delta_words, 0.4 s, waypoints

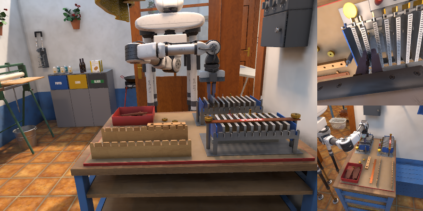R 236 255 969, -1 100 0, 100 0 -4, 8. Base. Camera 391, -1 29 96, 100 5 0

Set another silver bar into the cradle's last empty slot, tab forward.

R down 24 tipaway 0 close 8 B500500500
